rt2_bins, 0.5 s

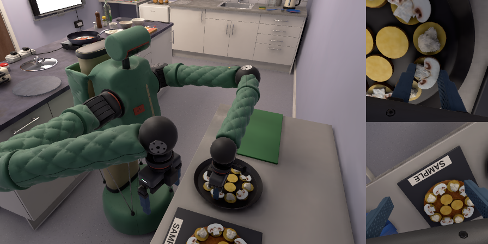R 643 -492 223, 0 0 -100, 8 100 0, 110. L 715 -251 29, 0 0 -100, 10 -99 0, 35. Camera 921 -825 775, -44 69 -58, 84 54 1

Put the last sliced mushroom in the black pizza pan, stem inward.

0 128 128 128 128 128 128 0 128 128 126 128 128 128 149
